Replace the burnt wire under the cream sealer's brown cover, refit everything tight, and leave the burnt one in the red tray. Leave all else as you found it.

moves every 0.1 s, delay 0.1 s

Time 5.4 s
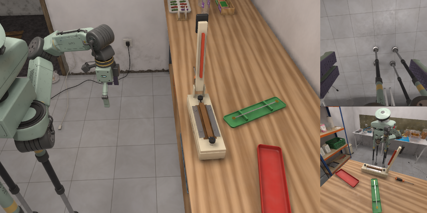C543 R451675455500600500494500400120e380652496

hold
R500501500
Re499498501
Re498495502
Re498493503
R500500500
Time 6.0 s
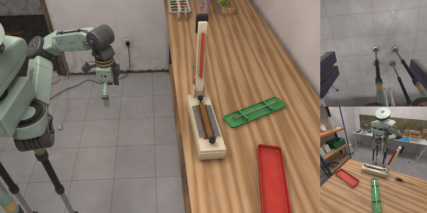C543 R451676455500600500494500400120e380651497

R500499500e499496501
R500500500
hold
hold
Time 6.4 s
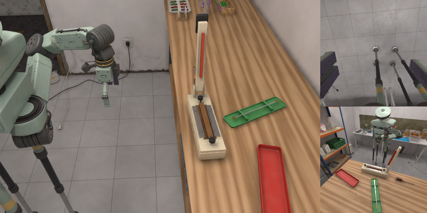C543 R451675455500600500494500400120e379649498

hold
R507501510500506500460e497493497
R515503521500513500460e494487495
R523505533500520500460e499489496
